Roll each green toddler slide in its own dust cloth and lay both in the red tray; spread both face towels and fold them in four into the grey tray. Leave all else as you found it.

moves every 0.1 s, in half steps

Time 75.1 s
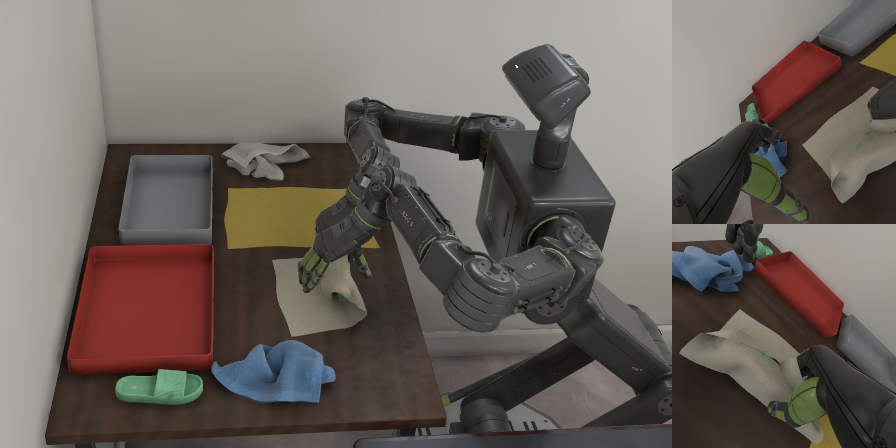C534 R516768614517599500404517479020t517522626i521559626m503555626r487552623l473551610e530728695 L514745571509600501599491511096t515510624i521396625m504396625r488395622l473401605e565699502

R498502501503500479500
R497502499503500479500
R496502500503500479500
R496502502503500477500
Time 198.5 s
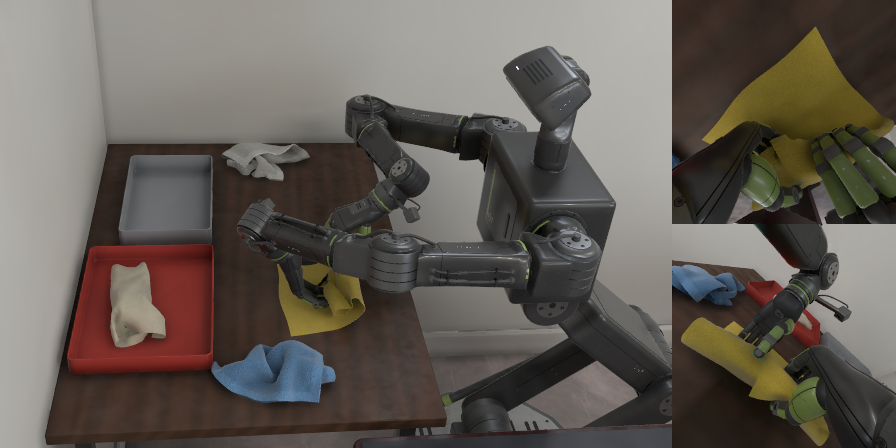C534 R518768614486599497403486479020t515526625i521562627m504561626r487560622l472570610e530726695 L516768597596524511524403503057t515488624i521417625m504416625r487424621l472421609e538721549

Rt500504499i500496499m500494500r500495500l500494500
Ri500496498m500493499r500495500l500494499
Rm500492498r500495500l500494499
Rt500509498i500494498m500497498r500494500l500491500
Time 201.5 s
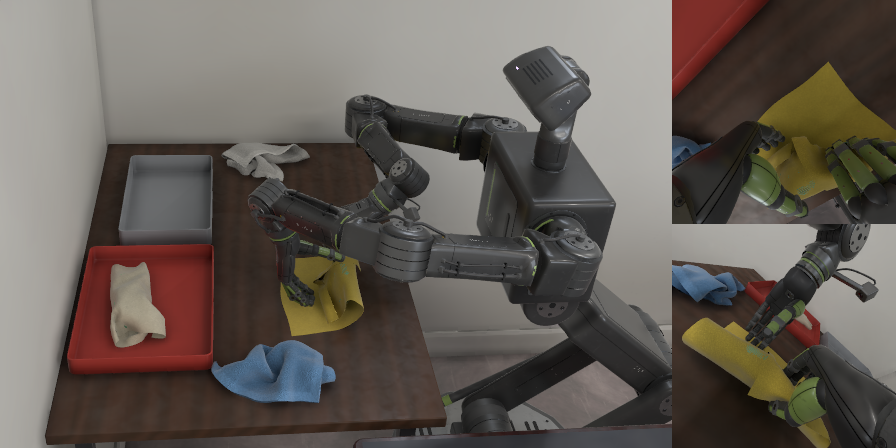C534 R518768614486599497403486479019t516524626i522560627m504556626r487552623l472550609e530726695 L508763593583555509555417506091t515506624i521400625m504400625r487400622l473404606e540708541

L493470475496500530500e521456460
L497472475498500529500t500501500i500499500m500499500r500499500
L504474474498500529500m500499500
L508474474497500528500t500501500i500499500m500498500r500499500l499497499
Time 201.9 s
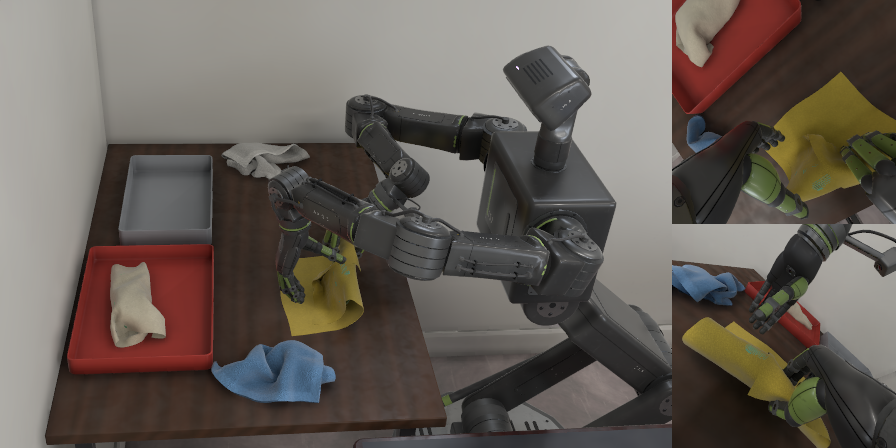C534 R518768614486599497403486479019t516524626i522560627m504556626r487552623l472550609e530726695 L506758588568573507573432508093t515508624i521399625m504399625r487399622l473401605e546700531

L509474476495500528500m500499500r500499500
L512476477496500530500m500499500r500499500l499497499
L512476477498500529500r500499500
L512476474497498528500t500501500i500499500m500499500r500499500e536470464
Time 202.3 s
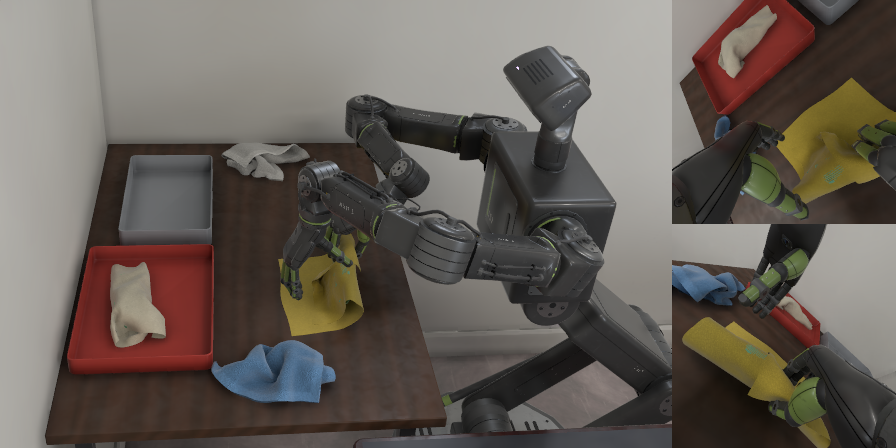C534 R518768614486599497403486479019t516524626i522560627m504556626r487552623l472550609e530726695 L507754582550587505586450509095t515508624i522398625m504398625r487398622l472399604e553693521

L514476474495498528500
L515478475495500528500t500501500m500499500r500499500l500498499
L517478475497500528500m500499500
L521478473497500528500t500501500i499499500m500498500r500499500l500498499
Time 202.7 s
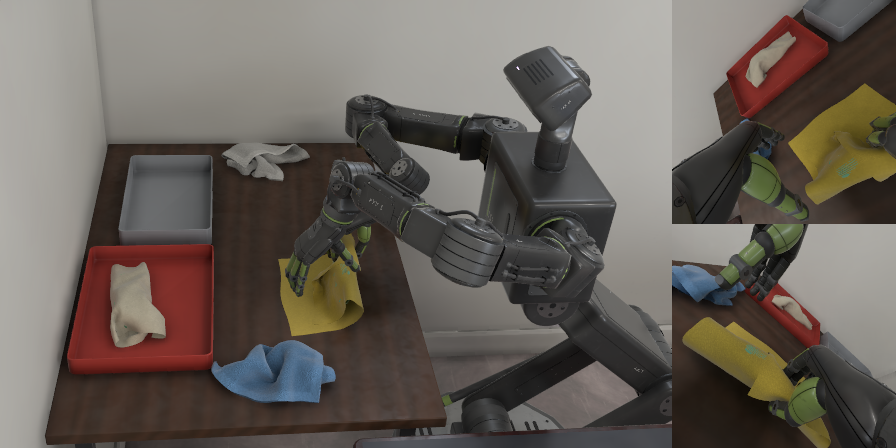C534 R518768614486599497403486479019t516524626i522560627m504556626r487552623l472550609e530726695 L509749577530595503595470511096t515509624i522397625m504397626r487397622l472398604e561688513

L523478474495500528500m500499500r500499500
L525480478496500526500t500501500m500499500r500499500
L520484482498500521500
L513490490499500512500
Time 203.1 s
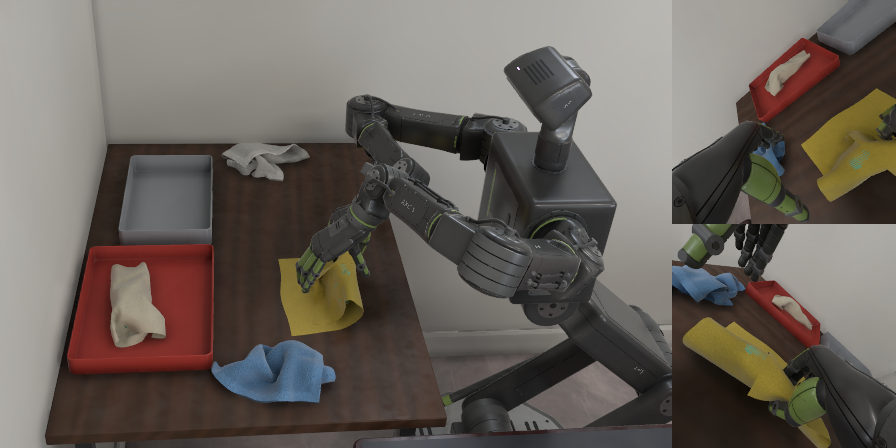C534 R518768613486599497403486479019t516524626i522560627m504556626r487552623l472550609e530726695 L513746572512599501599488511096t515510624i521398625m504396626r487395622l472397603e570686506

hold
hold
hold
L503498501
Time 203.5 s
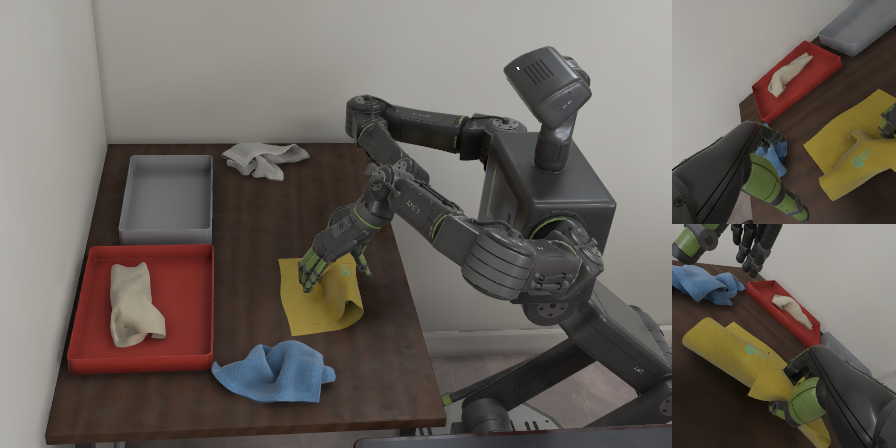C534 R518768613486599497403486479019t516524626i522560627m504556626r487552623l472550609e530726695 L514745571509600501599491511096t515510624i521398625m504396626r487395622l472397603e570686505

hold
hold
L503498501
L503498503
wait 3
R501498502500500496500
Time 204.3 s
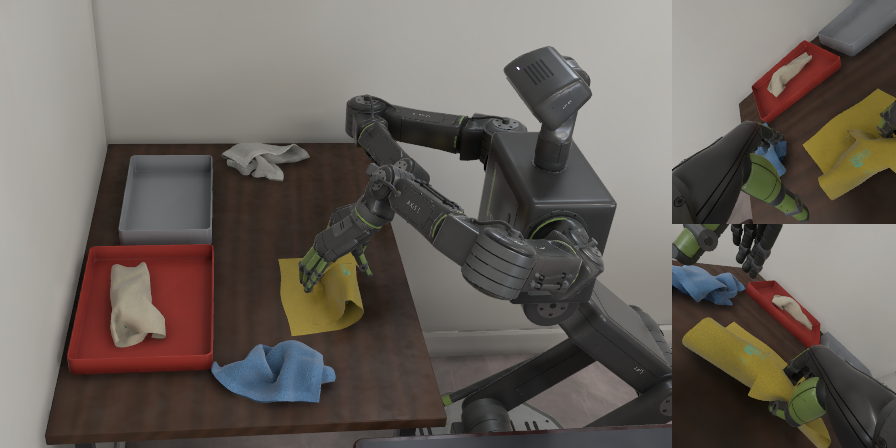C534 R518768613487599497403486479019t516524626i522560627m504556626r487552623l472550609e530726695 L514745571509600501599491511096t515510624i521398625m504396626r487395622l472397603e570686505

R500498500500500491500
R498498501501500484500
R497498499502500479500
R496500500502500479500
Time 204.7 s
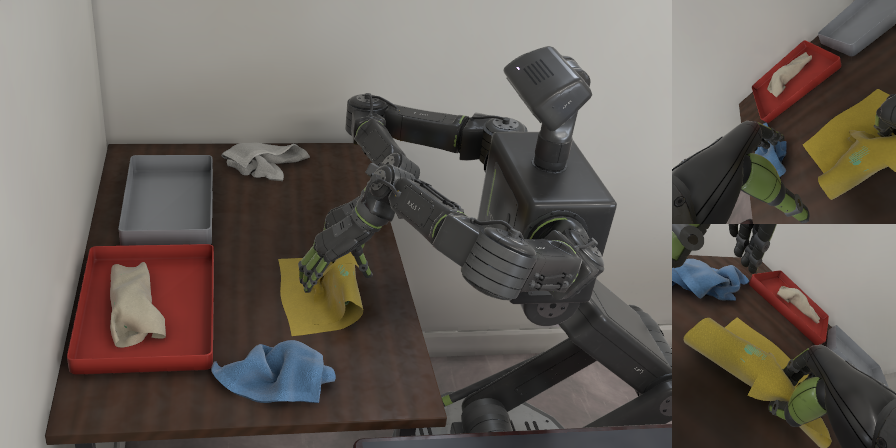C534 R518768613499600498402499479019t516524626i522560627m504556626r487552623l472550609e531725695 L514745571509600501599491511096t515510624i521398625m504396626r487395622l472397603e570686505

R497500499503500479500
R498500501503500479500
R498500501502500479500
R496500502501500478500
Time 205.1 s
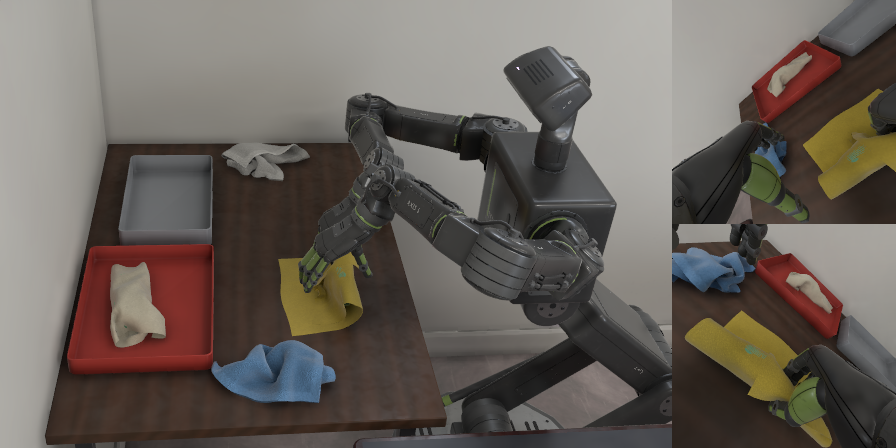C534 R517768613516599500403515479019t516524626i522560627m504556626r487552623l472550609e531725695 L514745571509600501599491511096t515510624i521398625m504396626r487395622l472397603e570686505

R496500500503500477500
R496502500503500479500
R497502499502500479500
R498500501502500479500
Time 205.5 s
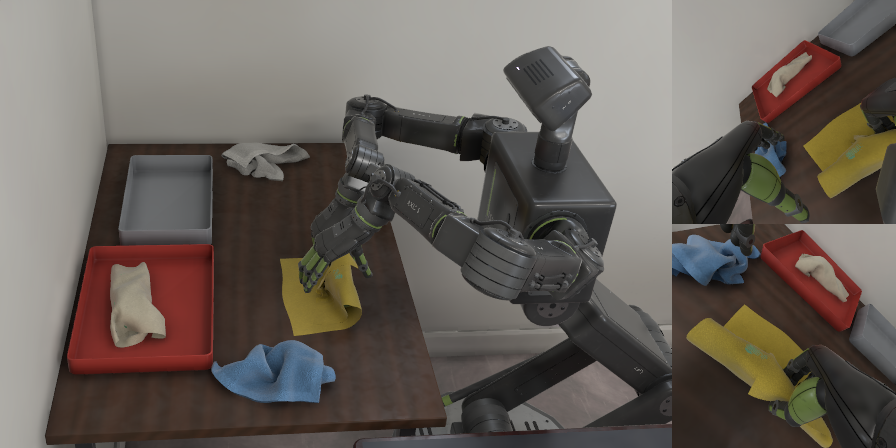C534 R517769613530595502407530479019t516524626i522560627m504556626r487552623l472550609e530726694 L514745571509600501599491511096t515510624i521398625m504396626r487395622l472397603e570686505

R496500502502500479500
R496502500502500479500
R497502499503500479500
R498502501503500479500
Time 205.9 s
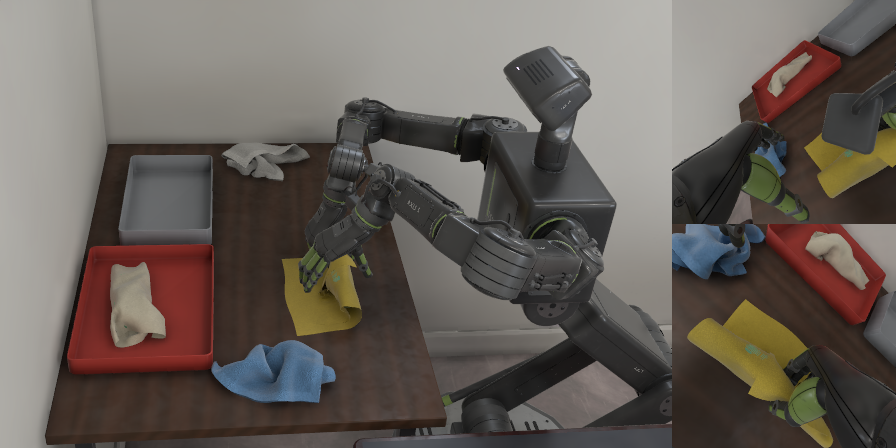C534 R517769613547588504414547480019t516524626i522560627m504556626r487552623l472550609e529727692 L514745571509600501599491511096t515510624i521398625m504396626r487395622l472397603e570686505

R496502502502500479500
R497504499502500479500
R497504499503500479500
R496504502503500479500
